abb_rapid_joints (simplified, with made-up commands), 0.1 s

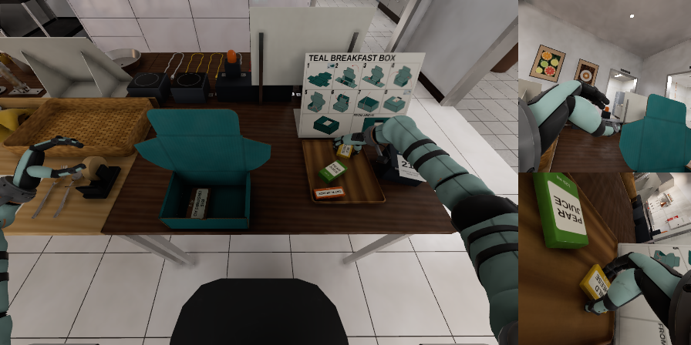R joints 49 47 -33 58 103 -61 -55, 629 -330 799, 26 -13 -96, 44 90 0, 58, tips 13 3 105, 17 74 105, 4 74 105. L joints -3 38 34 99 150 -69 -1, 418 414 1018, 36 -91 -20, -81 -20 -56, 37, tips 13 -14 104, 18 -64 105, 4 -64 105. Torso joints 237. Base. Head 0 47. Camera 139 0 1351, 57 0 -82, 0 -100 0
T_ROB_R: MoveAbsJ [48.8,47.4,-33.4,57.6,103.3,-61.5,-54.7], v10, fine, tool0;
T_ROB_R: g_MoveTo 58.2;
T_ROB_R: Set_thumb [12.6,3.3,104.8];
T_ROB_R: Set_index [17.4,74.4,105.5];
T_ROB_R: Set_middle [3.5,73.9,105.1];
T_ROB_L: MoveAbsJ [-2.9,37.9,34.1,98.9,149.6,-69.0,-1.1], v10, fine, tool0;
T_ROB_L: g_MoveTo 37.1;
T_ROB_L: Set_thumb [12.5,-14.4,104.4];
T_ROB_L: Set_index [17.8,-64.2,105.3];
T_ROB_L: Set_middle [3.8,-64.0,105.2];
Set_torso [237.0];
Set_base [0.0,0.0,0.0];
Set_head [0.0,47.4];

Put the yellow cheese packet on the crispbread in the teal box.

T_ROB_R: g_MoveTo 51.5;
T_ROB_R: Set_thumb [12.6,5.7,104.8];
T_ROB_R: Set_index [17.4,71.2,105.5];
T_ROB_R: Set_middle [3.5,68.9,105.1];
T_ROB_L: g_MoveTo 37.4;
T_ROB_L: Set_thumb [12.7,-14.2,104.4];
T_ROB_L: Set_index [17.7,-63.7,105.3];
T_ROB_L: Set_middle [3.8,-64.2,105.3];
Set_base [0.1,-0.2,0.0];
